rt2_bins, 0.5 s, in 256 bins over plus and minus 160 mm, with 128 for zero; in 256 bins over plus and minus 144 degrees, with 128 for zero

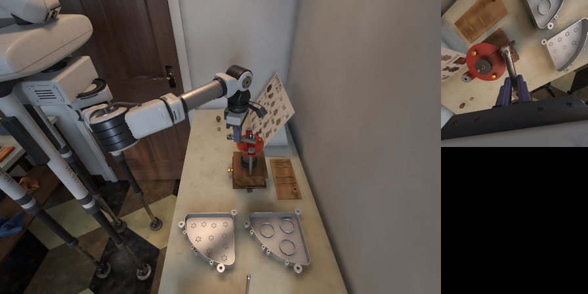R 750 -61 285, -1 0 -100, -34 -94 0, 13. Base. Camera 720 -667 786, -4 74 -67, 100 1 -5

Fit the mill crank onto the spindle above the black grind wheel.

0 159 155 134 128 128 97 255 128 128 128
